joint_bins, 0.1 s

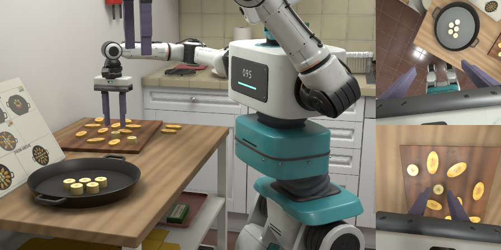R joints 74 89 -69 89 90 -95 -52, 373 -569 73, 0 1 -100, 79 -62 -1, 48. L joints 147 -14 -136 38 -14 109 -140, 440 -19 405, 0 0 -100, 0 -100 0, 128. Torso joints 342. Base. Camera 804 1228 556, -36 -90 -26, -93 37 -1

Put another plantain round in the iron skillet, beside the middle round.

125 128 126 129 127 133 128 96 128 128 128 128 128 128 128 255 128 128 128 128
